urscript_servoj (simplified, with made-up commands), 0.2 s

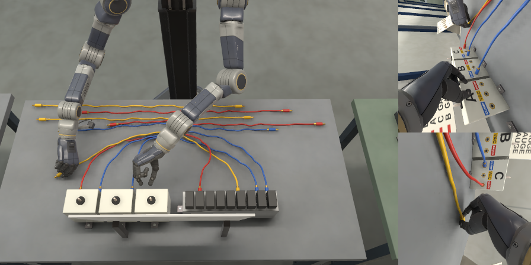R joints 67 31 -61 79 25 -35 -57, 601 -428 11, 45 -59 -67, 82 58 4, 1, tips 14 36 123, 16 60 125, 6 44 68, -10 40 60, -21 40 54. L joints -3 53 -41 58 44 -44 -72, 679 -94 114, 73 -3 -68, 0 100 -4, 7, tips 15 -31 124, 15 -63 126, 6 -44 74, -9 -40 66, -21 -39 59. Torso joints 607. Base. Camera 1076 81 1202, -47 1 -88, 1 100 0
right: servoj([1.1658, 0.5493, -1.0728, 1.3767, 0.4428, -0.6150, -0.9942])
right: rq_move(253)
right: set_thumb([0.014, 0.036, 0.123])
right: set_index([0.016, 0.060, 0.125])
right: set_middle([0.006, 0.044, 0.068])
right: set_ring([-0.010, 0.040, 0.060])
right: set_little([-0.021, 0.040, 0.054])
left: servoj([-0.0498, 0.9293, -0.7149, 1.0175, 0.7691, -0.7605, -1.2652])
left: rq_move(237)
left: set_thumb([0.015, -0.031, 0.124])
left: set_index([0.015, -0.063, 0.126])
left: set_middle([0.006, -0.044, 0.074])
left: set_ring([-0.009, -0.040, 0.066])
left: set_little([-0.021, -0.039, 0.059])
set_torso([0.607])
set_base([0.000, 0.000, 0.0000])

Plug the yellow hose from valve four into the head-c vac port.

right: servoj([1.1615, 0.5520, -1.0733, 1.3672, 0.4456, -0.6187, -0.9928])
right: rq_move(255)
right: set_thumb([0.016, 0.041, 0.122])
right: set_index([0.017, 0.052, 0.123])
right: set_middle([0.006, 0.044, 0.065])
right: set_ring([-0.010, 0.041, 0.057])
right: set_little([-0.021, 0.041, 0.052])
left: servoj([-0.0512, 0.9311, -0.7146, 1.0143, 0.7699, -0.7601, -1.2657])
left: rq_move(236)
left: set_middle([0.006, -0.043, 0.073])
left: set_ring([-0.009, -0.041, 0.066])
set_base([0.000, 0.000, -0.0004])
